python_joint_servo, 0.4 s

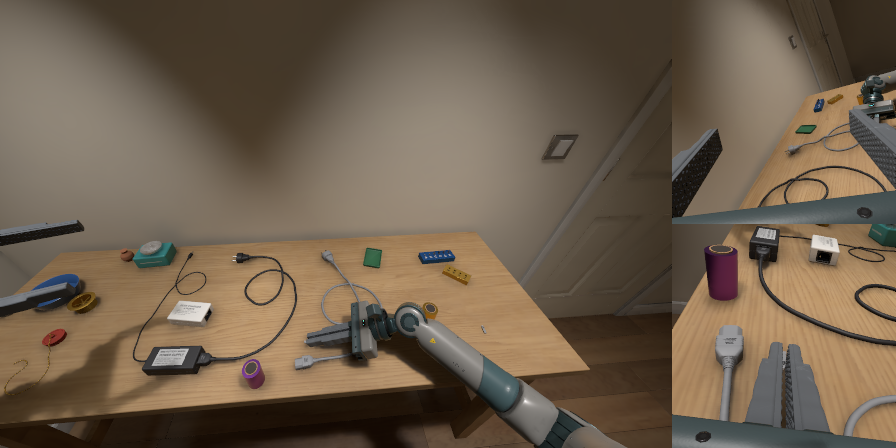R joints 16 31 -39 112 -100 52 -50, 476 19 816, 11 91 -40, 99 -12 0, 5. L joints 4 54 29 101 -47 81 -70, 496 426 1144, 37 -93 -7, -91 -34 -25, 128. Torso joints 714. Base. Camera 139 -7 1453, 79 -8 -61, -10 -99 0
right.servo_j([0.274, 0.536, -0.676, 1.957, -1.739, 0.904, -0.867])
right.gripper.move(0.005)
left.servo_j([0.072, 0.944, 0.502, 1.764, -0.816, 1.419, -1.219])
left.gripper.move(0.128)
torso.move(0.714)
base.move(0.000, 0.000, 0.000)

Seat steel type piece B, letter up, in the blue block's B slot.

right.servo_j([0.349, 0.581, -0.676, 1.998, -1.787, 0.988, -0.750])
right.gripper.move(0.000)
left.servo_j([0.072, 0.944, 0.503, 1.765, -0.816, 1.418, -1.218])
